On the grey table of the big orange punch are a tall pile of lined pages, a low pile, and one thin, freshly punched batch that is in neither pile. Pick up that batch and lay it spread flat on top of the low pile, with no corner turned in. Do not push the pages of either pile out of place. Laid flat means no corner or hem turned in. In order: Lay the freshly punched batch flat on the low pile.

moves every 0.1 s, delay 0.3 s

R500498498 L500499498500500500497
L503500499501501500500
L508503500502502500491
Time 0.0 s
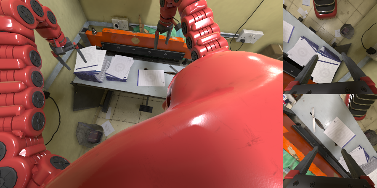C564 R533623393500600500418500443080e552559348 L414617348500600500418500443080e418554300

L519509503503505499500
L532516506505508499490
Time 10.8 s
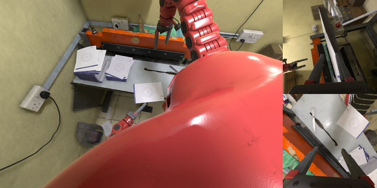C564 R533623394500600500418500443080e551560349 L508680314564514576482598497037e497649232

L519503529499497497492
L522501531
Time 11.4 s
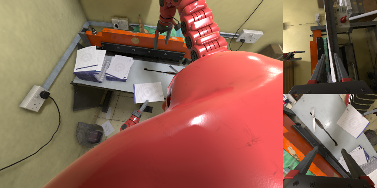C564 R533623394500600500418500443080e551560349 L514684323555506583497600494029e502651235

hold
hold
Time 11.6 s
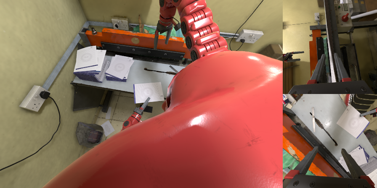C564 R533623394500600500418500443080e551560349 L518684328555506583497600494029e502651237

hold
hold
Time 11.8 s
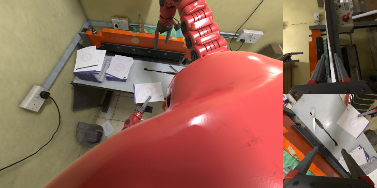C564 R533623394500600500418500443080e551560349 L519684330555507583497600494029e502651238

hold
hold
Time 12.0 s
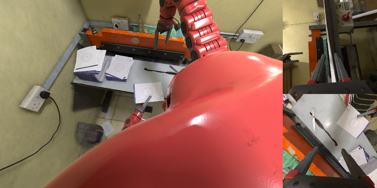C564 R533623394500600500418500443080e551560349 L519684331555507583496600494029e502651239

L501499499
hold
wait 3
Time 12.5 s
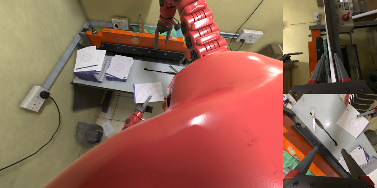C564 R533623394500600500418500443080e551560349 L519684331555507583496600494029e502650239

L500498499501500500471
hold
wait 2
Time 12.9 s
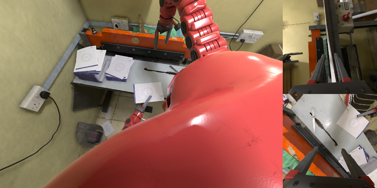C564 R533623394500600500418500443080e551560349 L520684331555507583496600494029e502650239

hold
hold
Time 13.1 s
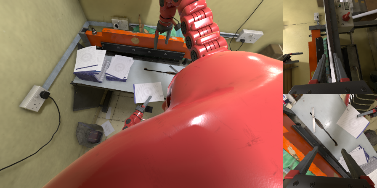C564 R533623394500600500418500443080e551560349 L520684331555507583496600494018e502651239

L500496500500499500500
L499492501500498500500
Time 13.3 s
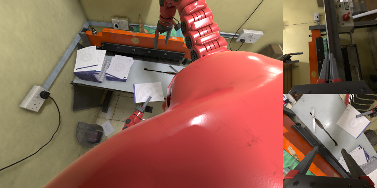C564 R533623394500600500418500443080e551560349 L520684331555507583496600495002e502651239

L499482502500496500500
L499471504501493500500e513478494
L498461507501491500500e513475489
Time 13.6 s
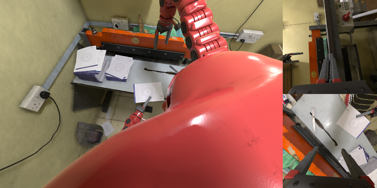C564 R533623394500600500418500443080e551560349 L520684331555507583496600495002e503651239

L495454511501488499500e512473483
L492450515501486499500e508479478
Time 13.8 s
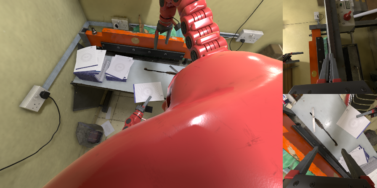C564 R533623394500600500418500443080e551560349 L520683331554507584496600494002e503649238

L488448520502484499500e504487479
L484447526502482499500e502492485
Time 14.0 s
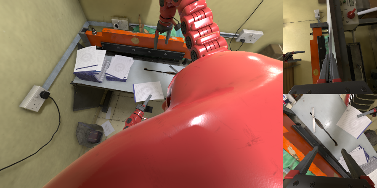C564 R533623394500600500418500443080e551560349 L519677332551507586496600494002e505645237

L482447530502481499500e501496493
L479447535503480498500e501497502
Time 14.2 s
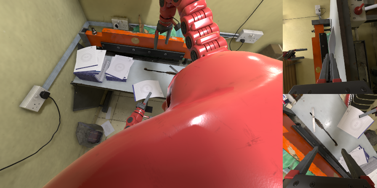C564 R533623394500600500418500443080e551560349 L518671334545507589497600494002e507641235

L474451538503479499500e501499511
L471458541503479499500e500502521
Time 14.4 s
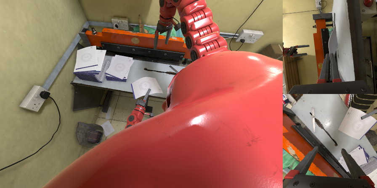C564 R533623394500600500418500443080e551560349 L516664338538507592497600494002e507640232

L467470543503478499500e498508529
L464481546503478499500e495511536
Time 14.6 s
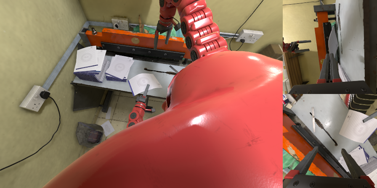C564 R533623394500600500418500443080e551560349 L513656343530506595498600494002e507639232

L460489548503477500500
L458496550502477500500
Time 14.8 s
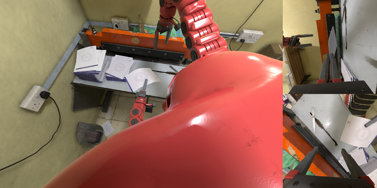C564 R533623394500600500418500443080e551560349 L511651348522505597499600495002e507639234

L456500551501477500500
L456503551501477500500
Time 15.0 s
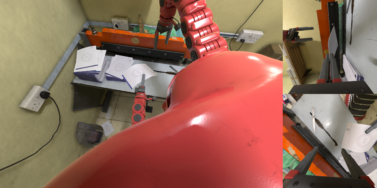C564 R533623394500600500418500443080e551560349 L506647355511503599500600497002e507640239

L456506548500478500500
L455510545500478501500
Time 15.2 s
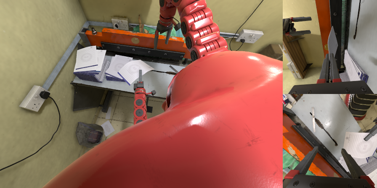C564 R533622394500600500418500443080e551560348 L499645364496501600500600499002e505643245

L456515543500479501500
L457519540500480501500
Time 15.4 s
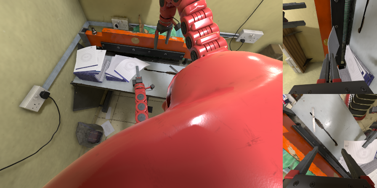C564 R533622394500600500418500443080e551560348 L494645370488500599500600500002e502645254

L458520537500481500500
L462519531500484500500e482473564
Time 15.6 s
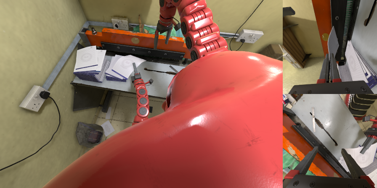C564 R533622394500600500418500443080e551560348 L487646379474499597500600501002e499646263

L469514523500487500500e490470554
L474508514499491500500e493473541
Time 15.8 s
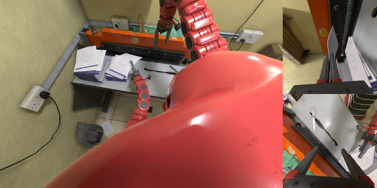C564 R533622394500600500418500443080e551560348 L482649386464498593500600502002e495645273

L483502506499494500500e497479527
L489499502e498487515
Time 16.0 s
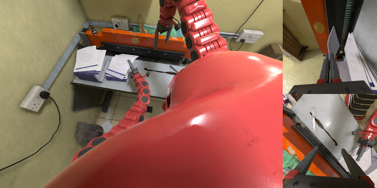C564 R533622393500600500418500443080e551560348 L477652391456498590499600502002e492641283

hold
L497498499500499500500
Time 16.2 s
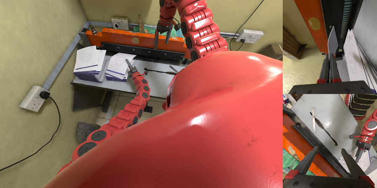C564 R533623393500600500418500443080e551560348 L473655394451497587499600502002e491638290

hold
hold
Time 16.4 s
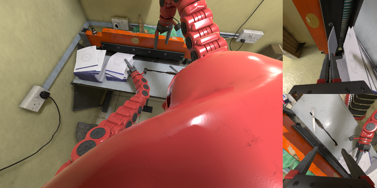C564 R533623393500600500418500443080e551560348 L471655395450498586499600501002e491635293

hold
hold
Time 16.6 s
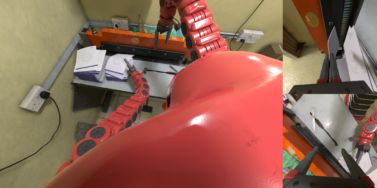C564 R533623393500600500418500443080e551560348 L470655396449498586499600501002e491635293

L500498498
hold
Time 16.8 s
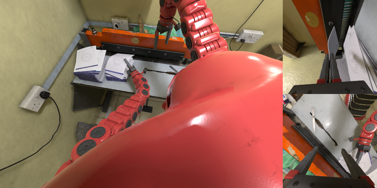C564 R533623393500600500418500443080e551560348 L470655396449499586499600501002e491635293

hold
hold
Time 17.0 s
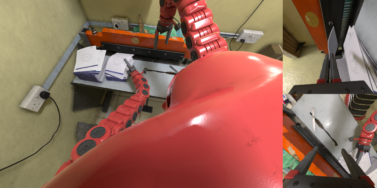C564 R533623393500600500418500443080e551560348 L470655396449499586499600501002e491635293

L498502499498500499500
L495507500496500497500
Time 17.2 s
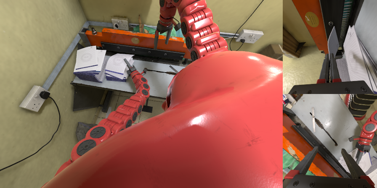C564 R533623393500600500418500443080e551560348 L470655396449499586499600501002e491635293

L491516501491500494500
L488524502486500492500
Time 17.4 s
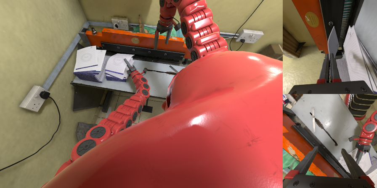C564 R533623393500600500418500443080e551560348 L470655396449499586499600501002e491635293

L490528502482501489500
L495528502480501487500
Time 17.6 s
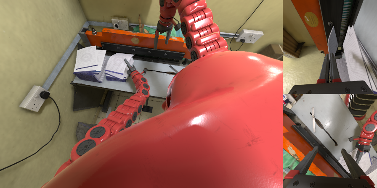C564 R533623393500600500418500443080e551560348 L470656396448500586500600500002e491634294

L499526499479501487500
L503522498480500488500
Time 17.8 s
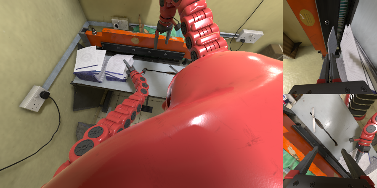C564 R533623393500600500418500443080e551560348 L468658396448504585502600496002e489633294

L504517497482500490500
L504513496486500492518
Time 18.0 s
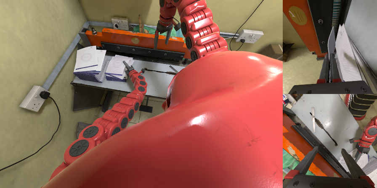C564 R533623393500600500418500443080e551560348 L467664397449518584509598484002e486630296

L502506497
L502504497495500497500
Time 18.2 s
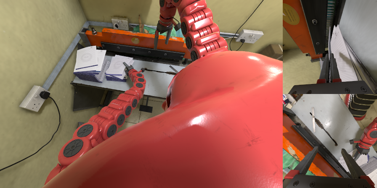C564 R533623393500600500418500443080e551560348 L467667397451530582516595474002e484624299

hold
hold
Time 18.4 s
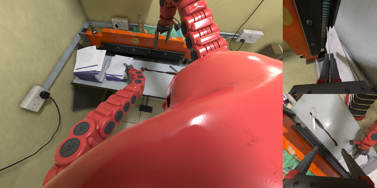C564 R533623393500600500418500443080e551560348 L468670397452537580519593468002e483619302

hold
hold
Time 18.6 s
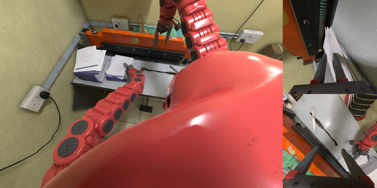C564 R533623393500600500418500443080e551560348 L468671396453543578522590463020e483617302

L499498498
hold
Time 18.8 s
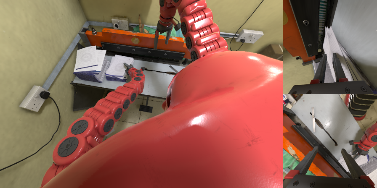C564 R533623393500600500418500443080e551560348 L468671396454543577522590463020e483616303

hold
L501498497497500498500
L503497495494500496505
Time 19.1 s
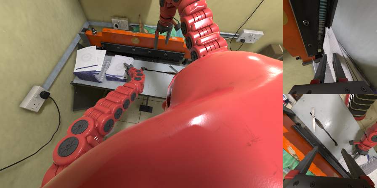C564 R533623393500600500418500443080e551560348 L468671396454544577522590463020e483616303

L506496489489500493500
L509497481485500491503
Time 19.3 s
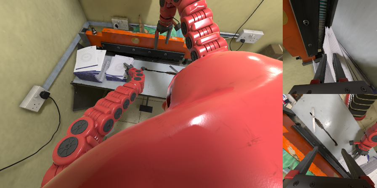C564 R533623393500600500418500443080e551560348 L468671396454544577522590463020e483616303

L515496471484500490500
L521496462484500491508
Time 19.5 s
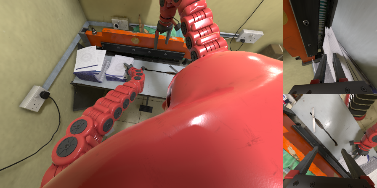C564 R533623393500600500418500443080e551560348 L468671396454545577523589462020e483614304

L529491464490503495500e518454493
L536483472496505499510e527463489
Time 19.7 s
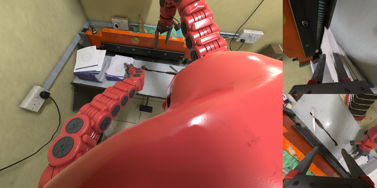C564 R533623393500600500418500443080e551560348 L469671395456550574526586457027e482608305

L544475485505509503500e536474486
L549469494510511505505e537484484
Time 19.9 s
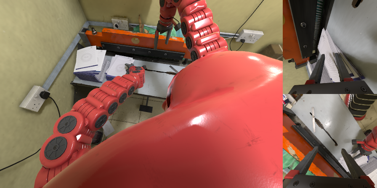C564 R533623393500600500418500443080e551560348 L472671391459558570530581450034e483600305

L547468501512511506500e532493486
L539473502511509506500e522499487
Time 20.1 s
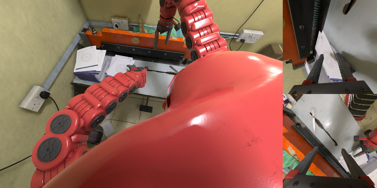C564 R533623393500600500418500443080e551560348 L478669385463563568531578445045e486593304

L526481501508506504500
L515488500505504502500
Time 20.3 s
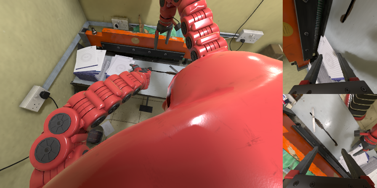C564 R533623393500600500418500443080e551560348 L485665384465560572527580447050e491590301

hold
hold
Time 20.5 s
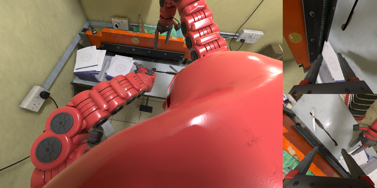C564 R533623393500600500418500443080e551560348 L490661384467555577522583449050e495589299

L500498499
hold
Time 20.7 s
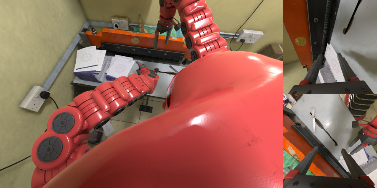C564 R533623393500600500418500443080e551560348 L494659385468551580519586452050e497590298

hold
hold
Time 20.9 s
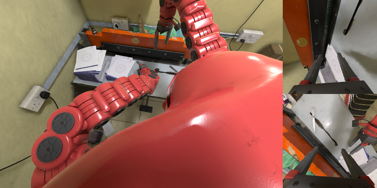C564 R533623393500600500418500443080e551560348 L495658385469550581518586453050e497590297

hold
hold
